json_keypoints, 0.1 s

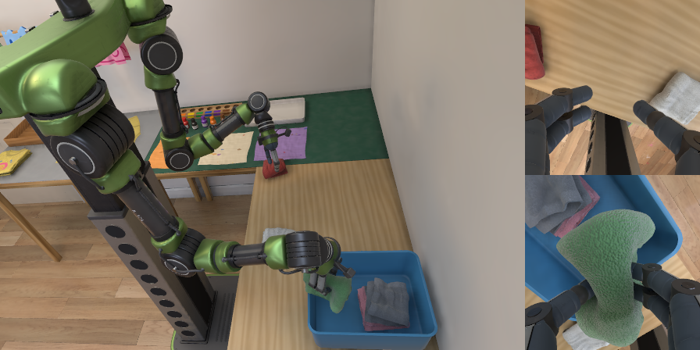R 527 -253 205, 2 -1 -100, -59 -81 0, 20, tips 0 -19 144, 12 19 146, -12 19 146. L 350 242 206, 2 -7 -100, 33 -94 7, 42, tips 0 30 145, 12 -29 147, -12 -29 147. Base. Camera 542 -756 1062, -18 73 -66, 98 9 -17
{"right": {"points": [524.9, -251.8, 324.5, 539.1, -236.8, 204.6, 515.5, -269.4, 204.5], "thumb": [0.0, -18.7, 144.2], "index": [11.5, 18.6, 146.2], "middle": [-11.5, 18.8, 145.8]}, "left": {"points": [346.8, 250.7, 325.3, 360.1, 213.3, 207.9, 339.4, 271.4, 203.4], "thumb": [0.0, 30.1, 145.3], "index": [11.5, -28.5, 146.6], "middle": [-11.5, -29.2, 146.7]}, "base": [0.0, 0.0, 0.000]}

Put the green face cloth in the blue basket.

{"right": {"points": [538.9, -257.2, 319.8, 547.2, -246.7, 199.9, 535.7, -269.5, 199.8], "thumb": [0.0, -11.2, 141.6], "index": [11.5, 11.9, 144.2], "middle": [-11.5, 12.4, 143.9]}, "left": {"points": [346.4, 250.7, 325.4, 359.9, 213.2, 208.0, 339.1, 271.7, 203.5], "thumb": [0.0, 30.8, 145.4], "index": [11.5, -29.4, 146.8], "middle": [-11.5, -29.3, 146.7]}, "base": [0.1, 0.1, 0.000]}
